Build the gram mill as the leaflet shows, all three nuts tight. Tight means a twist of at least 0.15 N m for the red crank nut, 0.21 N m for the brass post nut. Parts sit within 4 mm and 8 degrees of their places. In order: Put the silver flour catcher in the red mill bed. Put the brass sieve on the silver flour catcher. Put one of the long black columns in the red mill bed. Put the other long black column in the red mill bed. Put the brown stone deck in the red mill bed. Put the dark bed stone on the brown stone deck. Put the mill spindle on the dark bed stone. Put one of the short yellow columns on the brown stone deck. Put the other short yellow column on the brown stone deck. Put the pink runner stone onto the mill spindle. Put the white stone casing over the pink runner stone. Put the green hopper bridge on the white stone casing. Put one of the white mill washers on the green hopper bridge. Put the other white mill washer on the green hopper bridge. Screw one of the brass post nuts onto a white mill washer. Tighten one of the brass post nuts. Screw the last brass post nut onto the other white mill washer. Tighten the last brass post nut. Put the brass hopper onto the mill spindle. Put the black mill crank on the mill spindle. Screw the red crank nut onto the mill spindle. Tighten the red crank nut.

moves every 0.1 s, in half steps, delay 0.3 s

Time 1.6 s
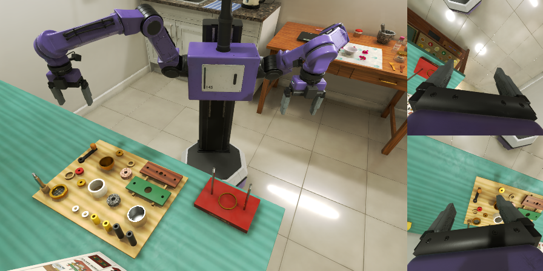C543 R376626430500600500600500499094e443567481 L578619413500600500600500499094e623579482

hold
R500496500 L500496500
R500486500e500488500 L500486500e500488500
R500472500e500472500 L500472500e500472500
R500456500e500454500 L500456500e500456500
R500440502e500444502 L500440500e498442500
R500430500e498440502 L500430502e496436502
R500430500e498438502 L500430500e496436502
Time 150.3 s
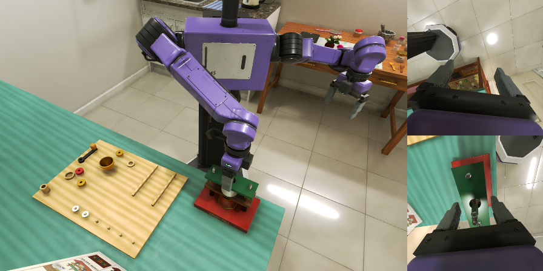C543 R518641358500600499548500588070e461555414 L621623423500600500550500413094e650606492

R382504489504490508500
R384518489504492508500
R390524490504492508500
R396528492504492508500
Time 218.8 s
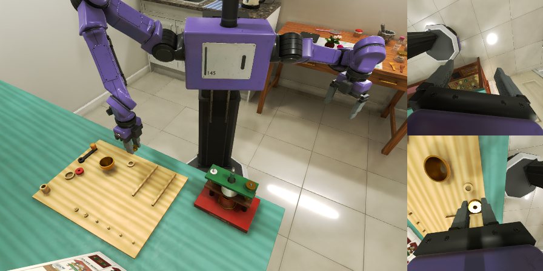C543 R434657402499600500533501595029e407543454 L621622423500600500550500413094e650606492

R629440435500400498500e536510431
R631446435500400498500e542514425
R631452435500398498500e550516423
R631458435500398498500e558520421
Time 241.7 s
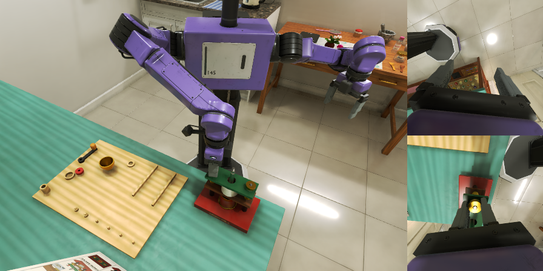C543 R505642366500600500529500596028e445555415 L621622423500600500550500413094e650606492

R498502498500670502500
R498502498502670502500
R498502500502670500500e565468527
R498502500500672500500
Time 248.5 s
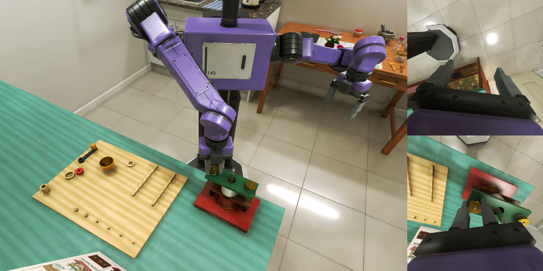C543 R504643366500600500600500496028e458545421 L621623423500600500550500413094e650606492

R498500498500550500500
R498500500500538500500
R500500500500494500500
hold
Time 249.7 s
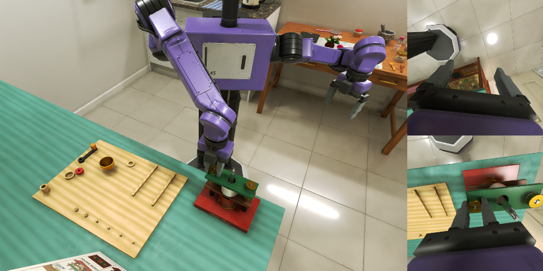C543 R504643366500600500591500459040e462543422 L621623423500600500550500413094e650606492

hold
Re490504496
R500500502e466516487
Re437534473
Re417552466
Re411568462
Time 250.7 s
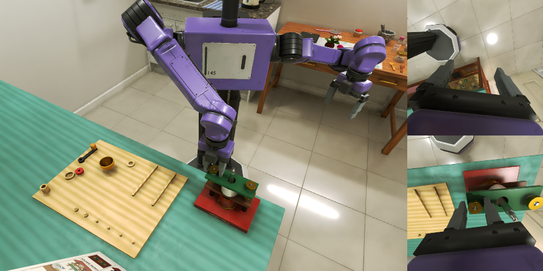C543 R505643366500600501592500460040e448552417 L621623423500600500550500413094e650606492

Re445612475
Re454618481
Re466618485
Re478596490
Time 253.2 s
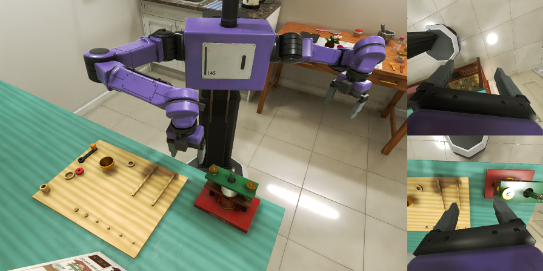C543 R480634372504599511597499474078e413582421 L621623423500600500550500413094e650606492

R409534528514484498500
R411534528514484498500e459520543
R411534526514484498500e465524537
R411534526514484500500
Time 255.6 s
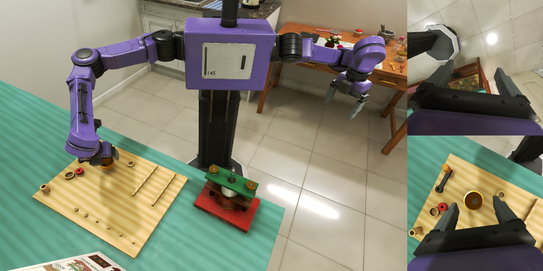C543 R403662395490587549598499520078e392594448 L621622423500600500550500413094e650606492

hold
R502514506500502500500
R502528512500504502500
R502540514
R502544512
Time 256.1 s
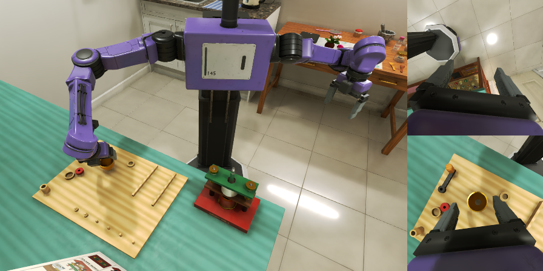C543 R402663395490587549598499521078e392594448 L621622423500600500550500413094e650606492

R502542508500502500500
R502536506
R500524502
hold
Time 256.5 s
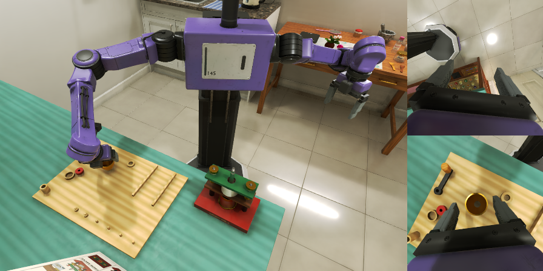C543 R402669397490586550598500520078e392596448 L621622423500600500550500413094e650606492

hold
R500502500498500500460
R500500500498500500460
R500500500500500500460
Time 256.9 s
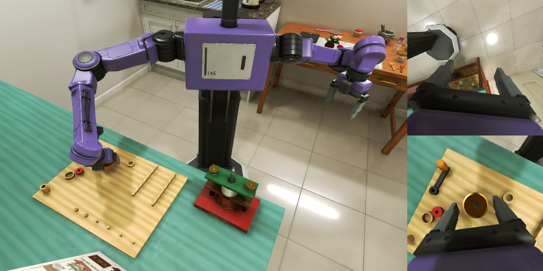C543 R402672397490586550598500519078e392597447 L621623423500600500550500413094e650606492

R500500500500500500490
R500500500500500500490
R500500500500500500490
hold
hold
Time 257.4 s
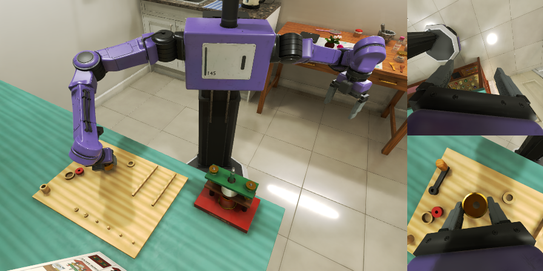C543 R402672397490586549598500519055e392597447 L621623423500600500550500413094e650606492

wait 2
R510478498500496500500
R522456494500490500500
R550430485500476500500
R577414476500462500500e511478474
R601408468500450500500e521478458
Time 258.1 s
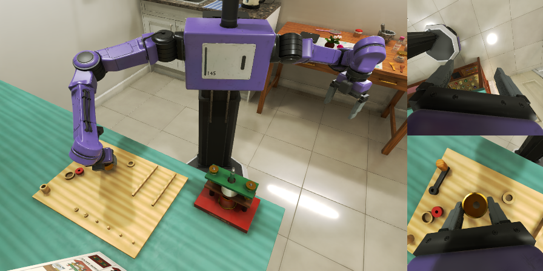C543 R403670397490587549598500521055e392596448 L621622423500600500550500413094e650606492

R613410463500444500500e529476445
R621414459502440500500e538466431
R623418459502440500500e552448423
R627420459502438500500e560434421
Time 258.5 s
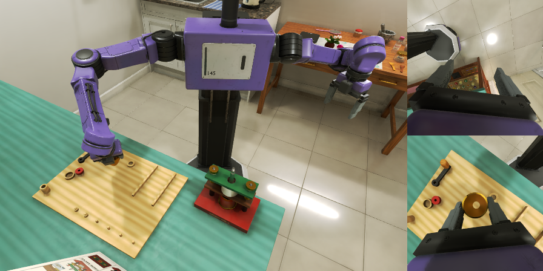C543 R413659393481587546593500538055e393593445 L621622423500600500550500413094e650606492

R627422457500438500500e570426420
R629424457500436500500e578426424
R631426457500436500500e588424428
R633430455500434500500
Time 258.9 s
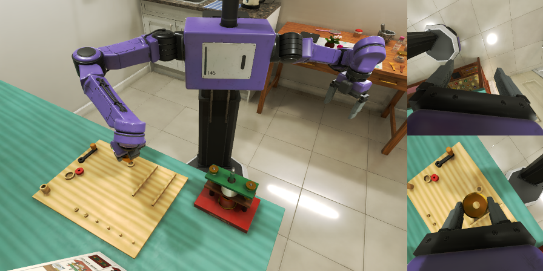C543 R434645386467587537574500567055e402584432 L621623423500600500550500413094e650606492

R637434455500434500500e603436438
R639438453500434500500
R641444453500434500500
R643448451498432500500e613462455
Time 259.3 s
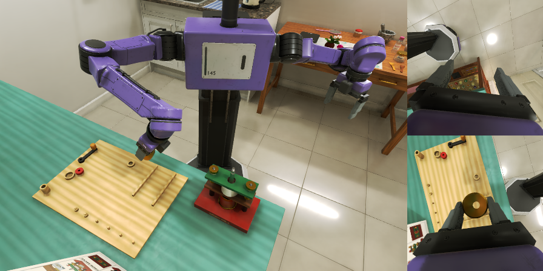C543 R453635380456586524548500588055e415574421 L621623423500600500550500413094e650606492

R645452451498430500500e613474461
R647454451498430498500e615480467
R649458451500430498500e615492471
R647462451500432498500e611504476
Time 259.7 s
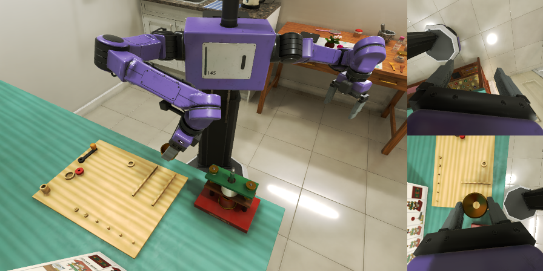C543 R474627372450586508515500599055e432568414 L621623423500600500550500413094e650606492

R645468453500434498500e610510482
R639472453498436498500e604514488
R631478457498438498500e598522490
R611490464498448498500e580530492
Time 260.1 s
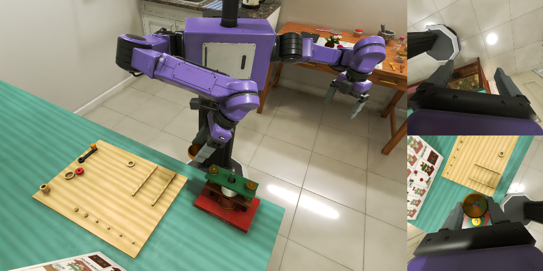C543 R496621365450586491481499598055e449567410 L621623423500600500550500413094e650606492

R587502472498458500500e564538493
R556508481e538528497
hold
R510504494500494498500
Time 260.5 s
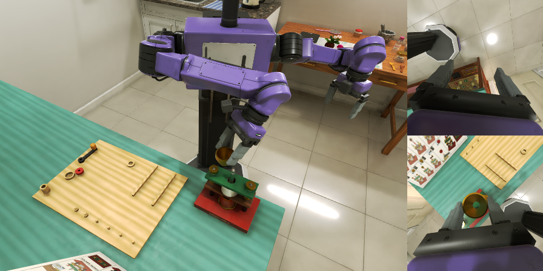C543 R514618359455587477454499589055e463570408 L621623423500600500550500413094e650606492

hold
hold
hold
R500514500
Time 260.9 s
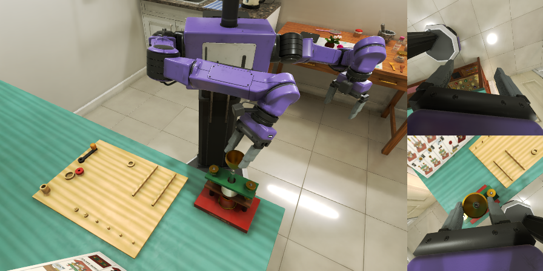C543 R518619358457586474448500586055e466572408 L621623423500600500550500413094e650606492

R500530500
R500546500
R498554500
R498558500e498538492
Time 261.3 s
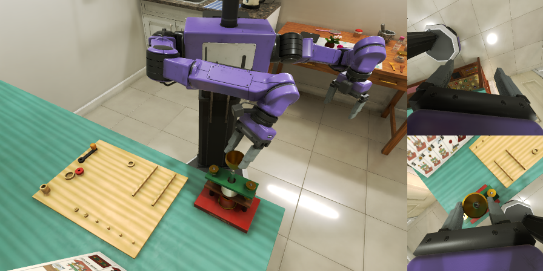C543 R518620358457587474448500586055e465573408 L621623423500600500550500413094e650606492

R500558500e496540494
R500552500
R500542500
R500528502
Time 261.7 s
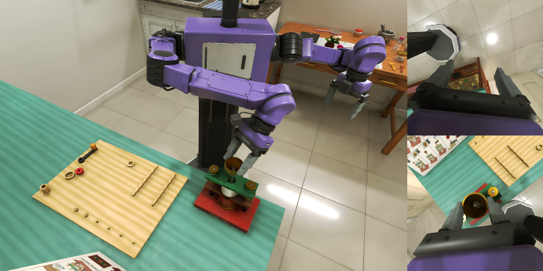C543 R518628358457587475448500586055e465576407 L621623423500600500550500413094e650606492

hold
hold
R500502500
hold
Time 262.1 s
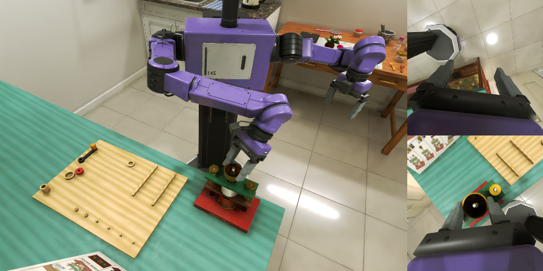C543 R518634358457587474448500586055e465581407 L621623423500600500550500413094e650606492

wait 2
R500500500
R500502500
R500506500
R500508500
R500510500
R500510500
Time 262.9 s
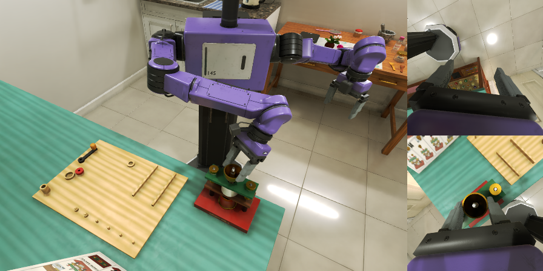C543 R518635358457587474448500586055e465582407 L621623423500600500550500413094e650606492

R498512500
R498512502
hold
R500506502500500500513
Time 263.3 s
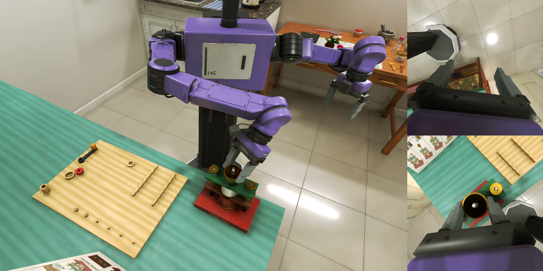C543 R518636358457587474448500586055e465583407 L621623423500600500550500413094e650606492

R500502500
hold
hold
hold
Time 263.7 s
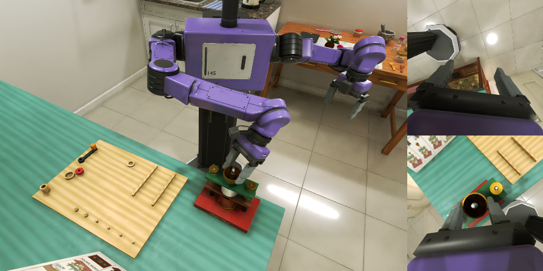C543 R518637358457587474448500586055e465583406 L621623423500600500550500413094e650606492

hold
hold
hold
R498488500
R500474500
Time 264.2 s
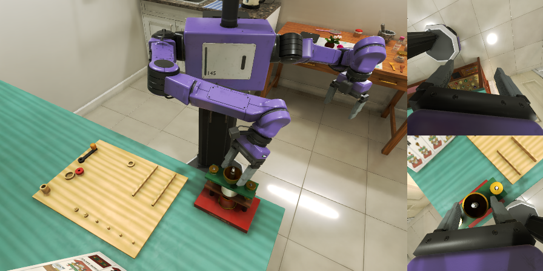C543 R518638358457587474448500586068e465583406 L621623423500600500550500413094e650606492

R500454500e500478502
R494440502500502500500e492468504
R468434513500516498500e474454505
R439438525502530494500e446440507
R411458538504546492500e422442510
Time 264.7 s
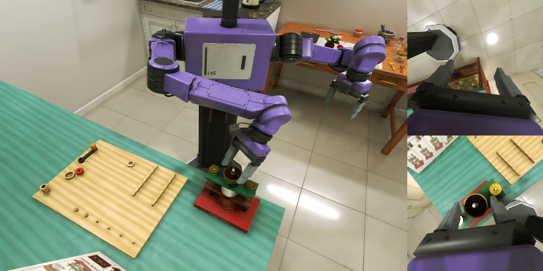C543 R518633358457587474448500586068e465580407 L621623423500600500550500413094e650606492

R393482544504554490500e408450512
R389504546506558490500e404466514
R391518546504558490467e404476516
R397524544504556490500e406488518
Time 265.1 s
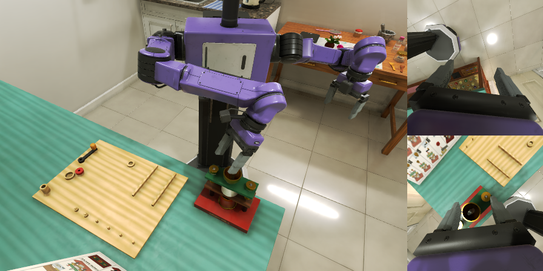C543 R508625362457588482464501593068e456572408 L621623423500600500550500413094e650606492

R403528544504552490500
R407530542502550490500
R409532540502548490500
R411532538500548492500
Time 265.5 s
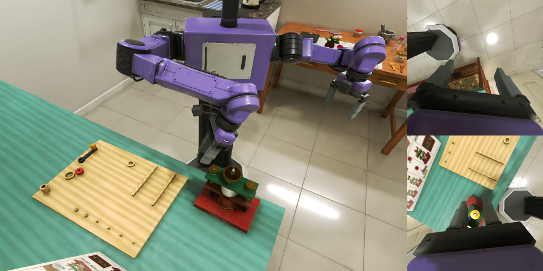C543 R492628368458591496491501600035e441570410 L621623423500600500550500413094e650606492

R413532536500548492500e417508534
R415532536500548492500e417512538
R415532536500546492500e417516542
R415532536500546492500e417520546
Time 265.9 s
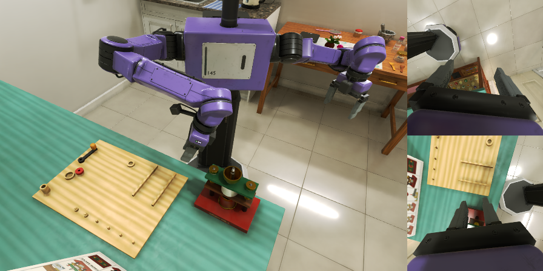C543 R479633374463593505516501599035e428569415 L621623423500600500550500413094e650606492

R415532536498546492500e421516550
R415530536498546492500e421518556
R415530534496546492500e423520560
R415530534496546492500
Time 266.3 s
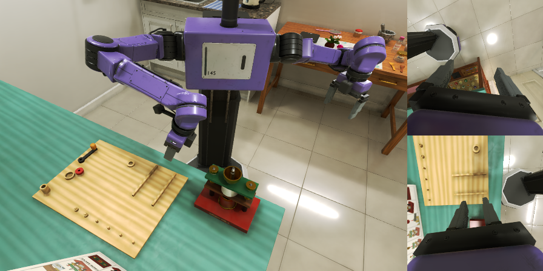C543 R466637379469594512539500592035e416572421 L621623423500600500550500413094e650606492

R417530534496546492500
R417532534496546492500
R417530532494546494500
R417530532494546494500
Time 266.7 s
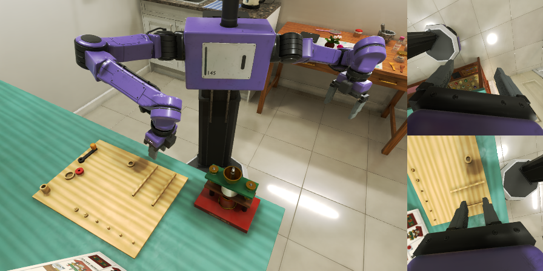C543 R455641383476596516557500582035e407574428 L621623423500600500550500413094e650606492

R415530532494546494500
R415530532494546494500
R415532532494546494500e456536581
R415530532492546496500e458538587
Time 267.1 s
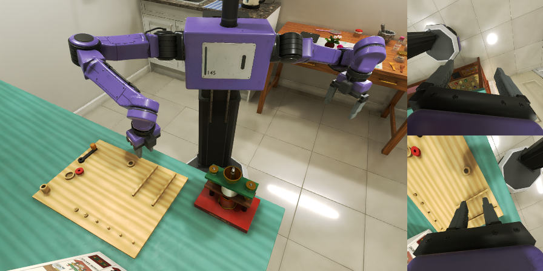C543 R441646389485597518577500564035e396578441 L621623423500600500550500413094e650606492

R415530530492546496500
R415530530492546498500
R415530530492546498500
R415532530492546498500
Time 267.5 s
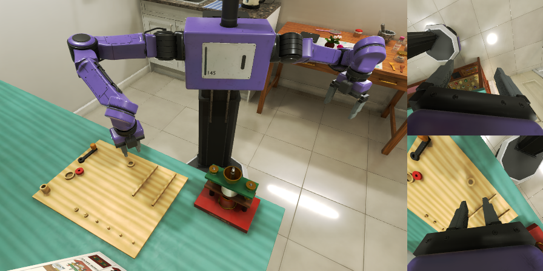C543 R429651393492598517589500545035e389584454 L621622423500600500550500413094e650606492

R415530530492546498500
R415530530492546498500
R413530530492544500500
R413530530490544500500
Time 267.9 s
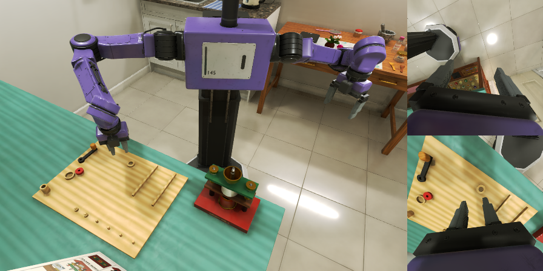C543 R416655398497599514597500522035e386588466 L621623423500600500550500413094e650606492

R413530530490544500500
R413530530490546500500
R413530530492546502500
R413530530492546502500
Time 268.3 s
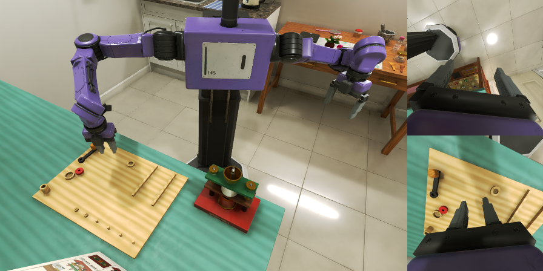C543 R405659401500599511600500502035e385591474 L621623423500600500550500413094e650606492

R413532530492546502500
R413532530492546502500
R413530530492546504500
R419526526492542504500
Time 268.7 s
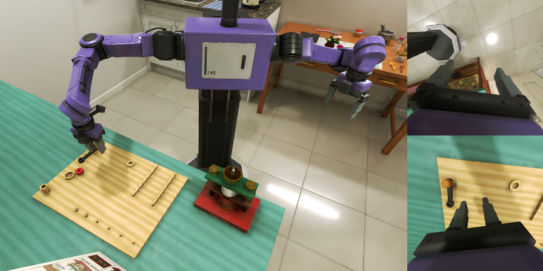C543 R390664406502600506597500476035e385595486 L621623423500600500550500413094e650606492

R431522524492536504500
R452516515
R472508509496514502500
hold
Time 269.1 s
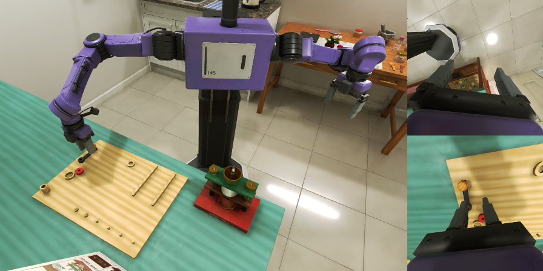C543 R378669410501600501589500455035e386596491 L621622423500600500550500413094e650606492

hold
R500500500
hold
hold
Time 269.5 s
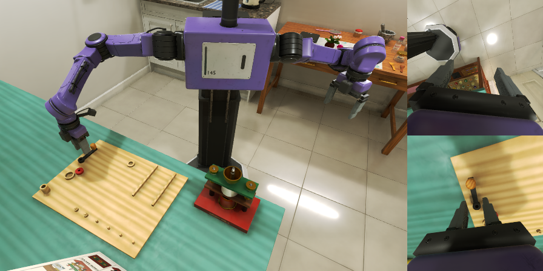C543 R375670411500600500587500450035e386597493 L621623423500600500550500413094e650606492

hold
R500516500
R502530500
R502544502500498500500
R500548502
R500544502
R500538502
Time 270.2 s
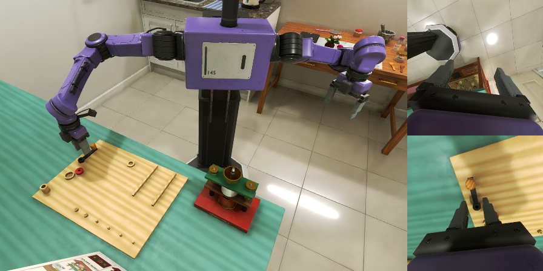C543 R375672411500600500587500450035e386597492 L621623423500600500550500413094e650606492

hold
R500514500
hold
hold
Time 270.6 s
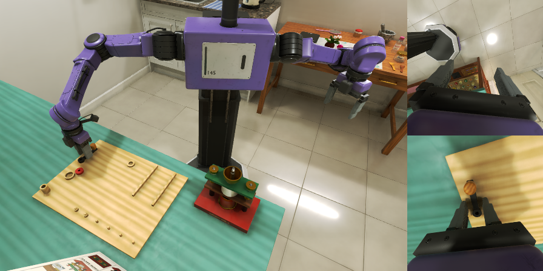C543 R375679411500600500587500451035e386597490 L621622423500600500550500413094e650606492

hold
R500500502500500500465
hold
hold
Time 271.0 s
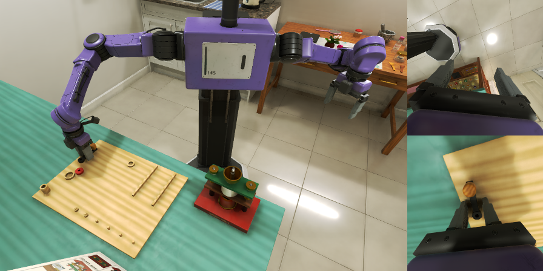C543 R375680411500600500587500451035e386597490 L621623423500600500550500413094e650606492

R500500500
hold
hold
R514478496500498500500
R532456489
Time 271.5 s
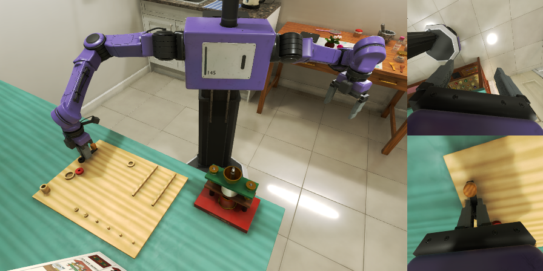C543 R375680412500600500587500451013e386597490 L621623423500600500550500413094e650606492

R566436479500494500500
R597428468502490500500
R621430459502486500500
R635436455502486500500
R639442455500486500500
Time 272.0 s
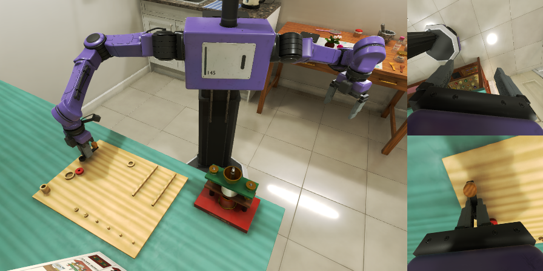C543 R380674410500600499588500452013e386596491 L621622423500600500550500413094e650606492

R643444455500484500500
R643448455500484498500
R645448455500484498500
R645450453500484498500
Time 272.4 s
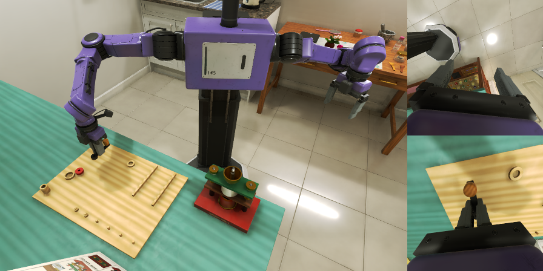C543 R399664403499600500591500458013e385594483 L621623423500600500550500413094e650606492

R647450453500484498500
R645450453500484500500
R645450455500486500500
R645448455500486500500
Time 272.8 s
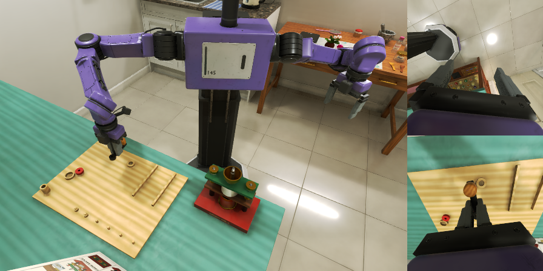C543 R418658397500600500594500465013e385590473 L621622423500600500550500413094e650606492

R647448455500486498500e549452381
R647448453500484498500e561452381
R647450453500484498500e571452384
R645450453500484498500e582456388
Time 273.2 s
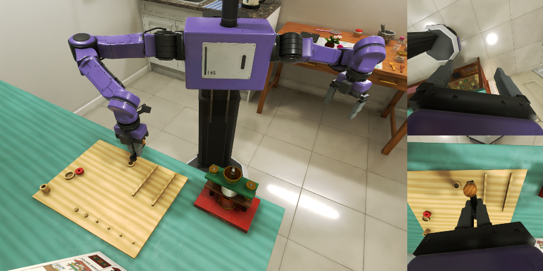C543 R439650390499600500596501472013e388584456 L621622423500600500550500413094e650606492

R645450453500484498500e592456394
R645448453498484498500e600458402
R647450453498486498500e608462408
R645450453498486498500e616464415
